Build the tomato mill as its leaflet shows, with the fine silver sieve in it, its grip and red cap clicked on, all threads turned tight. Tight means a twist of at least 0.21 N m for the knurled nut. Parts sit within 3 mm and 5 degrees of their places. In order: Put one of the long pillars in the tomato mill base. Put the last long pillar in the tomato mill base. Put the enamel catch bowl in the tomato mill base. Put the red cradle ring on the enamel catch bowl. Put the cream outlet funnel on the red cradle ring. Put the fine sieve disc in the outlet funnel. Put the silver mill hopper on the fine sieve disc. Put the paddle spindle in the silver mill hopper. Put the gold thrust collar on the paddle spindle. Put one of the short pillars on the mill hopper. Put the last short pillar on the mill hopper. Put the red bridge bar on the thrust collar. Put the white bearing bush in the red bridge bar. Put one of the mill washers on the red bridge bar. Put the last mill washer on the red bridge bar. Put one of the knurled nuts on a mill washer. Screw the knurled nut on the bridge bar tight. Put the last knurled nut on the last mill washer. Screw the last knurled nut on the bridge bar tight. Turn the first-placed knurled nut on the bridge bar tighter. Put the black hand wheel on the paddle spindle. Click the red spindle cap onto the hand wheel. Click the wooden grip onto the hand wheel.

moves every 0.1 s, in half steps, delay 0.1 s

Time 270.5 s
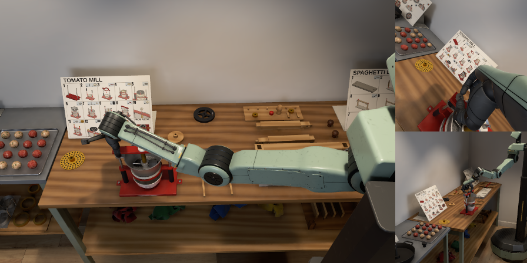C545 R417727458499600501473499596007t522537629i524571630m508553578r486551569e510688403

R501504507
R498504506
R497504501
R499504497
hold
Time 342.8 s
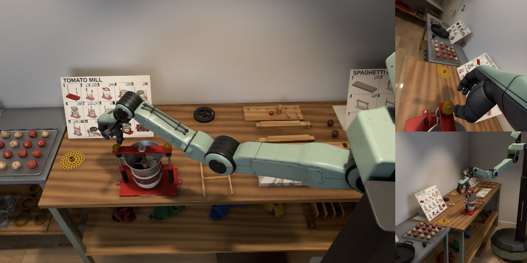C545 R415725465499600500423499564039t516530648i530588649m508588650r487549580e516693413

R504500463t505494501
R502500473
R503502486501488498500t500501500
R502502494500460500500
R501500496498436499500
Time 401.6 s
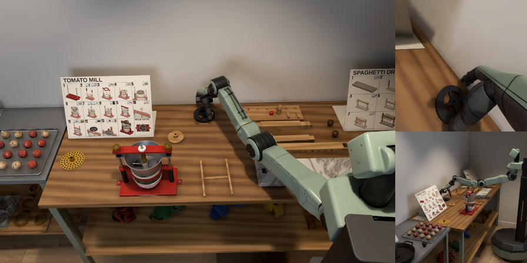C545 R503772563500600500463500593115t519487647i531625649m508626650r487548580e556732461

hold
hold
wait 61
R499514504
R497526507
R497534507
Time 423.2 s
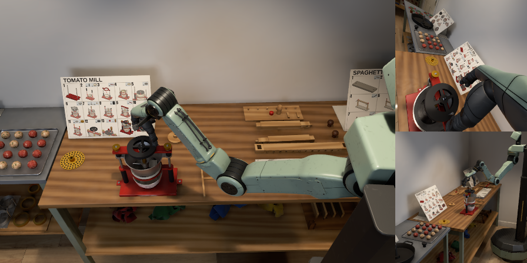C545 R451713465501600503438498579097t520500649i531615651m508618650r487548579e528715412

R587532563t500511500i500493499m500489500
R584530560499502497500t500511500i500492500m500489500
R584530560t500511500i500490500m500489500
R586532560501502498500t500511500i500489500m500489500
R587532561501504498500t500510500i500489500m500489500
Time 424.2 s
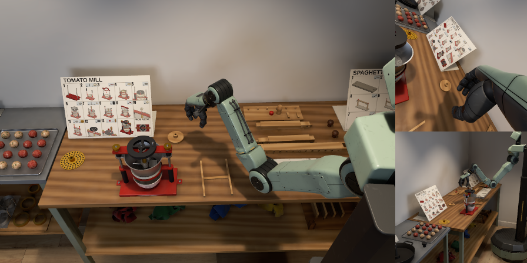C545 R499731499503600504441499581035t520530649i531585650m508583650r487548579e558732426

R586530560500504500500t500502500i500495500m500496500
R584532560i500499500m500499500
R584532560501502498500t500506499i500497500m500497499r500500498
R584534560501502498500t500502500m500499500r500500501
R584536560501502498500t500503500m500498500r500500501
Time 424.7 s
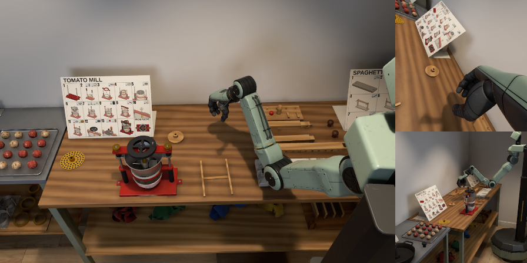C545 R523740516504600503443499582026t520534648i531580650m508579649r487548578e572735431

R584536560501502498500t500499500m500501500
R584534560t500499500m500501500
R584534560501502498500
R584534560
R584536560502504501500
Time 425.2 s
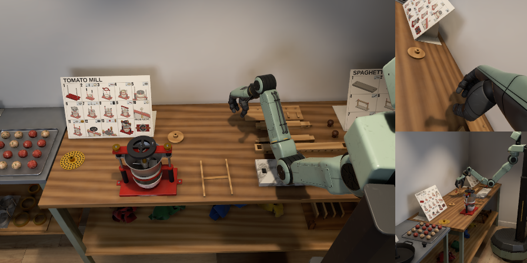C545 R546750532505600503444500583027t520533648i531579650m508580650r487548580e584734436

R584536560
R583534557503502499500
R582534559
R584534560503502499500
R584534560
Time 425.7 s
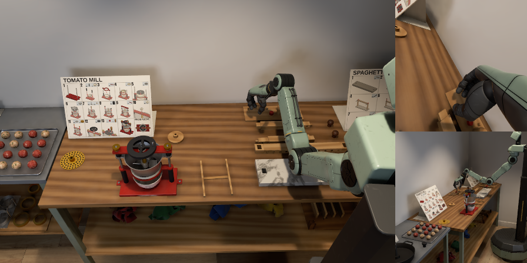C545 R570760549505600503446500584027t520533648i530579650m508580650r487548580e595730443

R584534560501502498500
R578532557501504498500
R562524544
R542516530
R521508517
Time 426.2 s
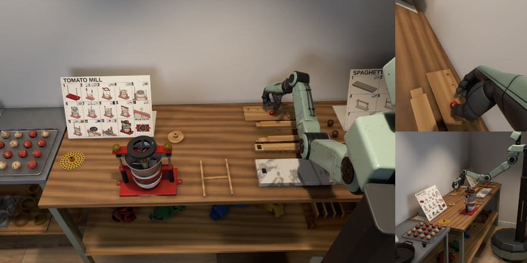C545 R589768562506600503447501585027t520533648i530579650m508580650r487548580e603720452

R506502507503500499500
hold
R500500500
hold
hold
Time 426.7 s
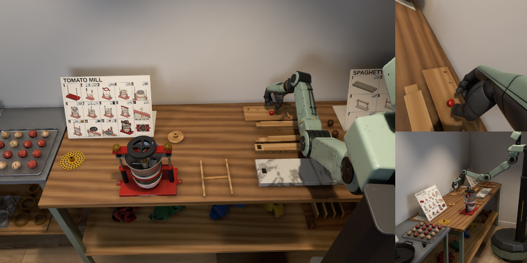C545 R590768563506600504447500585027t520533648i530579650m508580650r487548580e604720452

hold
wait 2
R498518499
R498536499
R498542499
R500538500
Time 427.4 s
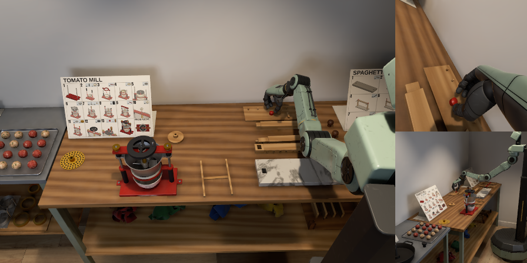C545 R590775563506600504447500585027t520533648i530579650m508580650r487548580e603720452

R500530500
R500518500
R500508500
hold
hold
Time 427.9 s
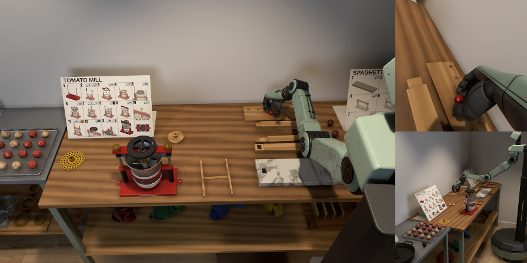C545 R590779563506600504447500585027t520533648i531579650m508580650r487548580e603720452

Rt500501500i500499500m500499500
Rt500504500i500495500m500495500
hold
Rt500504500i500495500m500495500
Rt500503500i500495500m500495500
Rt500503500i500495500m500495500
Rt500499500i500495500m500495500
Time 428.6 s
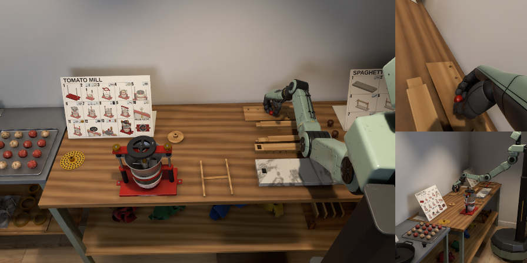C545 R590779563506600504447500585016t520537649i531572650m508573650r487548580e603720452

Rt500502499i500499499m500499499
Rt501508498i499498499m500498499r500500498
Rt501514496i499497498m500497498r500500496
R500498500t501514497i499495499m500496498
R500480500i499494498m499494498r500500496
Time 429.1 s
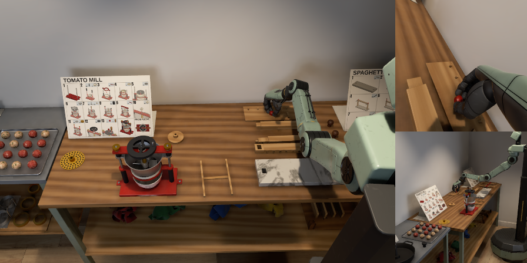C545 R590779563506600504447500585014t520539648i531572650m508572650r487548577e603720452

R497462497t501511497r500500497
R479450483r500500497
R455448467m500494497r500500497
R440442456
R431436451498498499500r500501497
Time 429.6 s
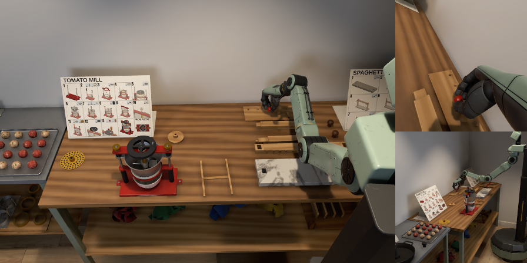C545 R582766557506600505447499585013t520539648i530571650m508571649r487548572e599726447

R428434449497496501500
R430434450m500495498r500501497
R430434450
R428434449498498499500t500511497r500501498
R424438448
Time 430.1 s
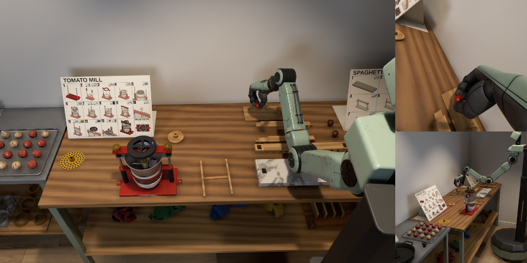C545 R562747543506600505446499584013t520539648i530571650m508571649r487550568e590730442

R423444445497498501500
R422450443497496501500r500502499
R420456442
R416462440498498499500
R413466439498498499500
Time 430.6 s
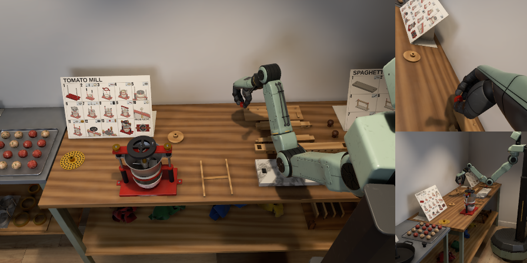C545 R540734527506600505444499583013t519539648i530571650m508572650r487552567e579730439

R413468439
R415468438498498499500
R417468438499496502500
R416468440499496502500
R414468440
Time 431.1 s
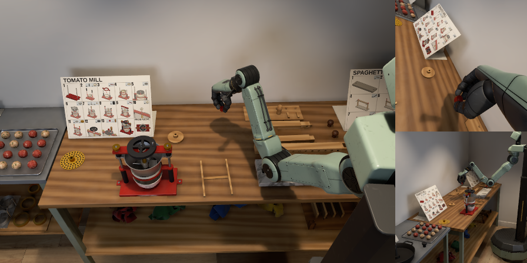C545 R516725510505600505442499582013t519539648i530571650m508572650r487552567e565729434

R414468440498498499500
R417470438
R417470438500498500500
R417468438500496500500
R417472438
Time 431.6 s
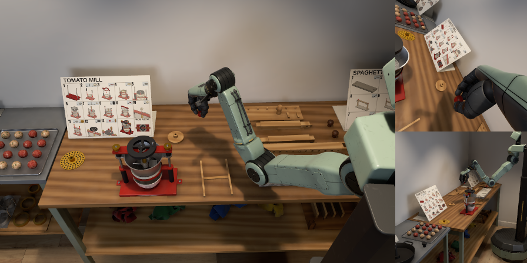C545 R493716493506600505441500580013t519539648i530571650m508572650r487552567e549724428

R414476440499498502500
R413482439499498502500
R413488437500498500500
R416494436500496500500
R413500437
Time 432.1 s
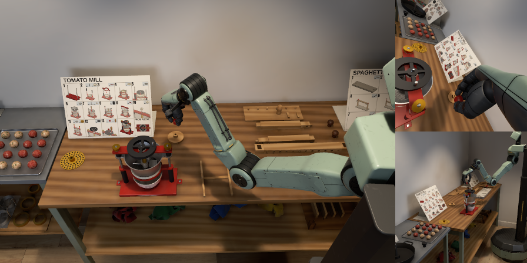C545 R468712476506600504439500579013t519539648i530571650m508572650r487552567e534718419

R413504437
R413504437501498503500
R417504438
R435502452500498500500
R457502468
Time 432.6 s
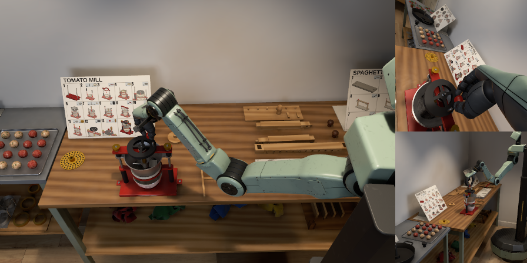C545 R445713460506600504438501578013t519539648i530571650m508572650r487552567e523712409

R478500485
R493500495
R500500500
hold
R500500500
hold
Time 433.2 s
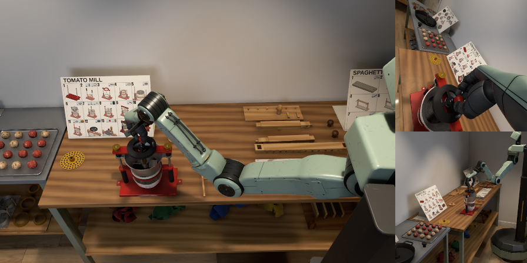C545 R442713458506600504437500578013t519539648i530571650m508572650r487552567e522711407

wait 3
R494516500
R487532501
R491530501
R497518501
R500508500
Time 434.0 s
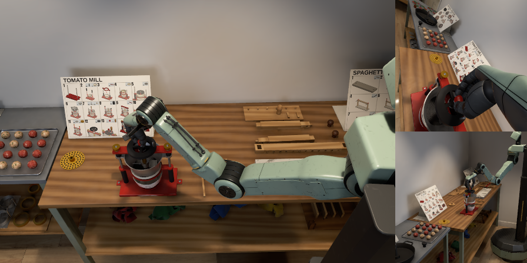C545 R440719458506600504437501578013t519539648i530571650m508572650r487552567e523712407

hold
hold
hold
R500506500t502518494i499492497m500492496r500499501
R502512501t503521493i498490497m499490496
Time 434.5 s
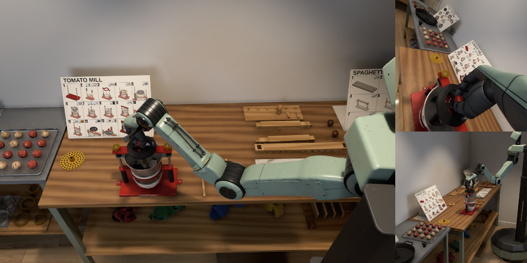C545 R440720458506600504437500578013t519539648i531571650m508572649r487552567e523713407

R502512501t503522493i498489497m499489496
R500510500
R500512500r500501499
R500516500500500500500
hold
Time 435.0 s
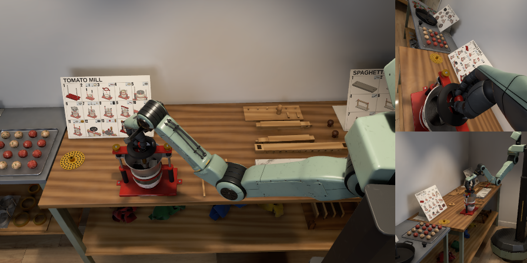C545 R440721458505600505437499578012t519540648i530570650m507571650r487552567e524714406

hold
R500508500
R500502500
R500498500
R500494500
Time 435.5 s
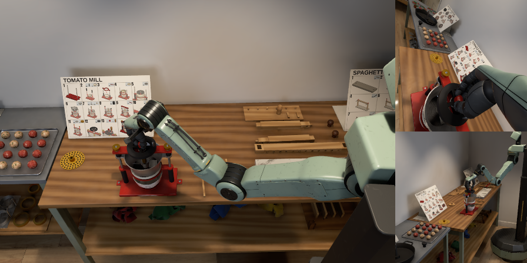C545 R440721458505600505437500578012t520540648i530570650m507571650r487552567e524714406

R500494500
R500494500
hold
hold
hold
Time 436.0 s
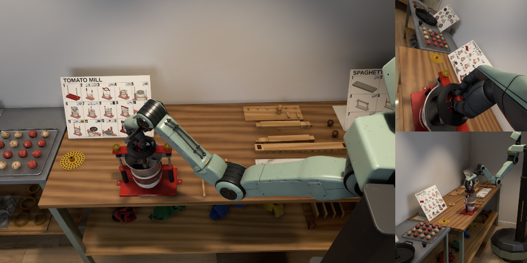C545 R440720458505600504437500578012t520540648i530571650m507571650r487552567e523714406

hold
hold
Rt501511497i499494498m500495498
Rt500499500i500499500m500499500
Ri500501500m500501500
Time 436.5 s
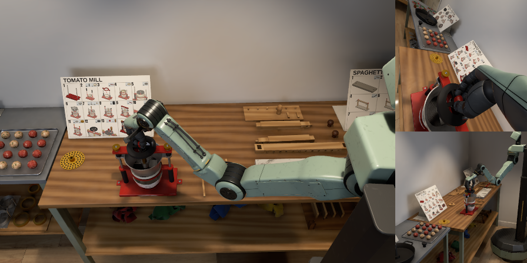C545 R440720458505600504437500578013t520539649i531571650m507571650r487552567e523713406

hold
Rt500501500i500501500m500501500
Rt500500499i500501500m500501500
Rt500496499i500506499m500505499r500500501
Rt500491499i500511499m500510499r500498505
Rt500489500i500512499m500512499r500498506
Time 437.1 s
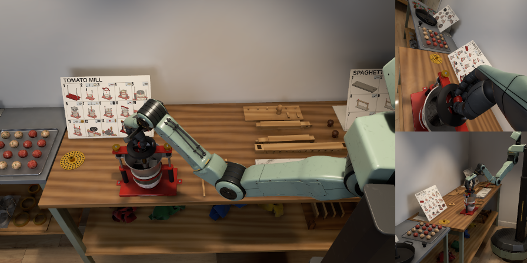C545 R440720458505600504437500578020t520536648i531575650m507575650r487552567e523713406

Rt500488501i500511500m501511500r500499506
Rt500493501r500499507
Rr500499506
Rr500498505
Rt500501500
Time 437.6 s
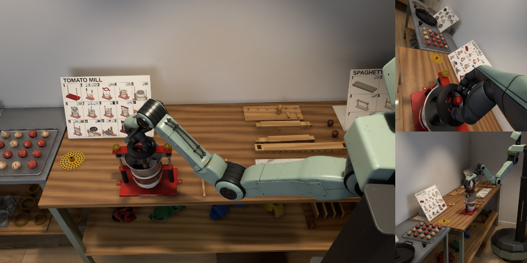C545 R440720458505600504437500578046t520523649i531588650m508588650r487549578e523713406

Rt500501500
hold
hold
R500476500
R504456501
R521460513
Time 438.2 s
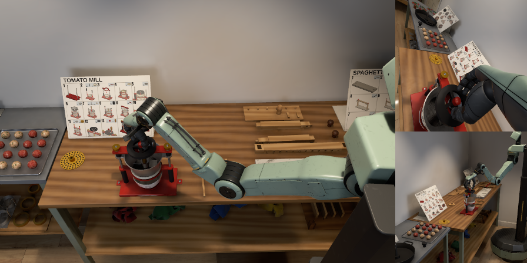C545 R440715458505600504437500578045t520524649i531588650m508588650r487548579e522711407

R541476527500502500500
R563498543500506500500
R577516555498506499500
R583524557497506501500
R584524558499506502500
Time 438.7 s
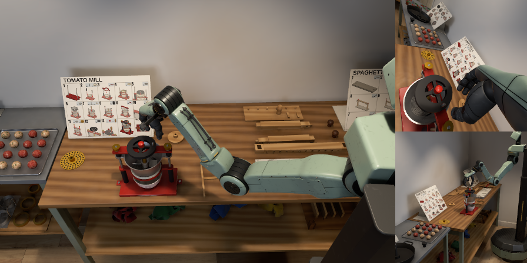C545 R458715470504600504441500581045t520524649i531588650m508588650r487548579e530717414

R584522558500506500500
R583522557498506499500
R583524557498506499500
R584524558500506500500
R584522558500506500500
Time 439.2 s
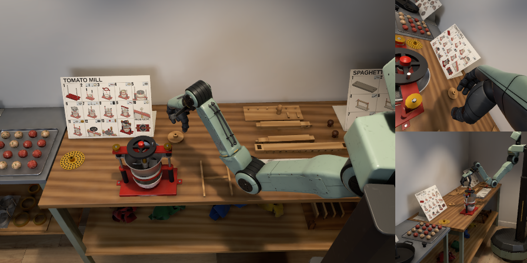C545 R482722486503600503445499584045t520524649i531588650m508588650r487548579e545726421

R583522557500506500500
R583522557500508500500
R584524558500508500500
R583524557500506500500
R585524556500506500500
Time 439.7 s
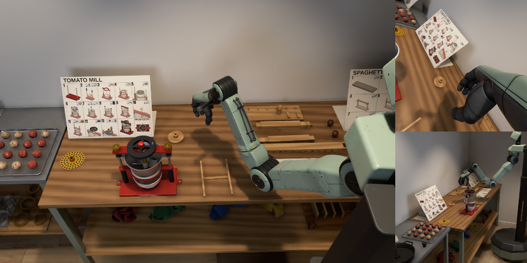C545 R505728501503600503451499587045t520524649i531588650m508588650r487548579e559732427

R585524556500506500500
R583526557500506500500
R583526557500506500500
R583528555499506502500
R581530556499506502500
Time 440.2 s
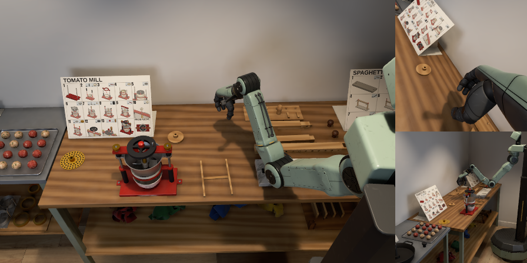C545 R529736517502600502456500590045t520524649i531588650m508588650r487548579e573734432

R581530556500506500500
R583530555500506500500
R583530555502508501500
R583530557502508501500
R581530555500506500500
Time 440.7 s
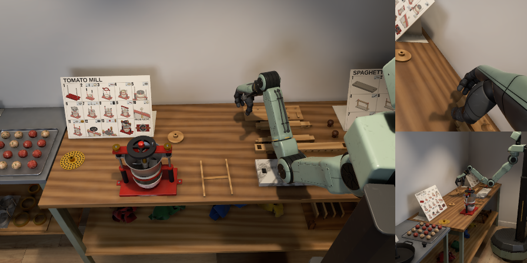C545 R550744531502600501461500592045t520524649i531588650m508588650r487548579e582734435

R581530555500506500500
R581530556502506501500
R583530557502506501500
R581530555502506501500
R583530557502506501500
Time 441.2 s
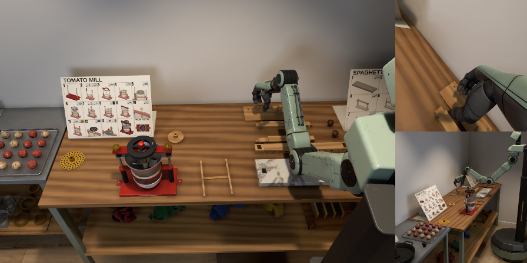C545 R575753548501600500466500594045t520524649i531588650m508588650r487548579e595730443

R581530556502506501500
R581528556502508501500
R576528552502506501500
R561522542502504501500
R541514527502504501500
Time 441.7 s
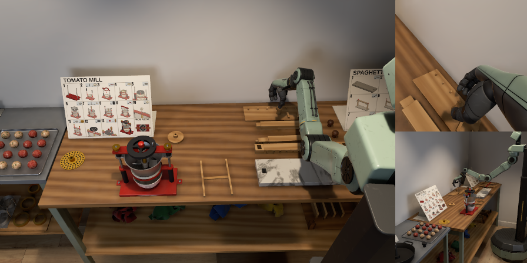C545 R596761562499600499471500596045t520524649i531588650m508588650r487548579e605721451

R520506515
hold
R499498502
hold
R500500500
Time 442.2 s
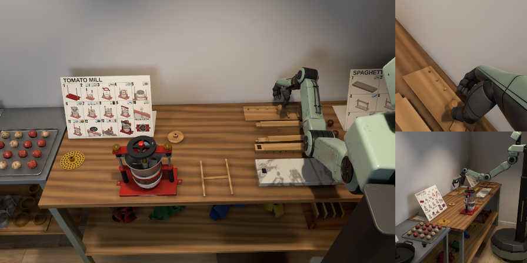C545 R599762564499600500472499596045t520524649i531588650m508588650r487548579e606720452

hold
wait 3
R501516498499500497500
R503532497
R501538496
R500532500
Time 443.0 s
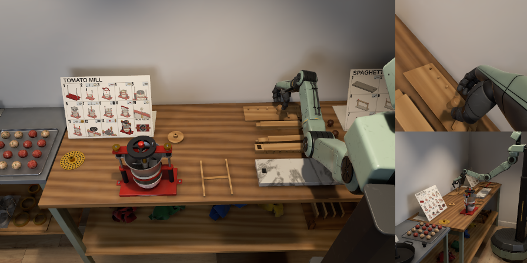C545 R599768564500600500472500596045t520524649i531588650m508588650r487548579e606721451

R500526500
R500518500
hold
hold
hold
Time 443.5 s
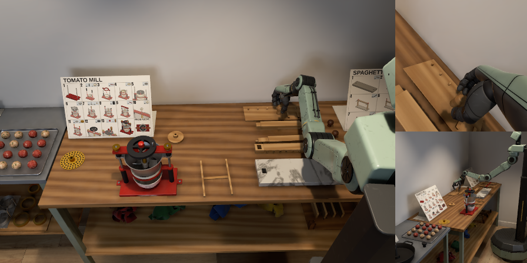C545 R599772564500600500472500596045t520524649i531588650m508588650r487548579e606721451

hold
Rt500502500i500499500m500499500
Rt500505500i500496500m500495500
Rt500505500
Rt500505500i500496500m500495500
Rt500504500i500496500m500495500
Rt500504500i500496500m500495500
